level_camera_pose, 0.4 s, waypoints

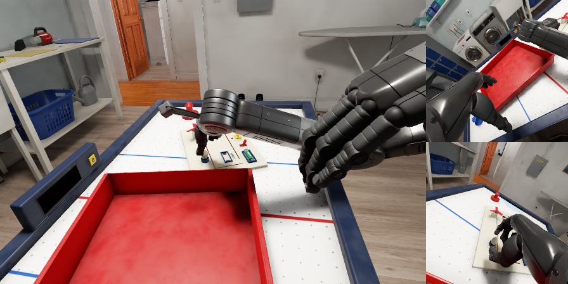R -58 349 586, -23 95 21, 2 -21 98, 17, tips 17 25 119, 19 72 124, 4 43 90, -10 41 61, -21 40 55. L 148 157 200, 0 100 0, 98 0 -19, 96, tips 15 12 123, 21 -106 124, 4 -106 125, -13 -107 122, -28 -104 102. Camera 432, -3 50 87, 100 6 0
R486587396477595521502479598017t500500500i500500500m500500500r500500500l500500500 L537539300500600500598500481096t500500500i500500500m500500500r500500500l500500500

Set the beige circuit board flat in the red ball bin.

R486587396477595521502479598096t498462504i505534500m502560535r500499504l500499504
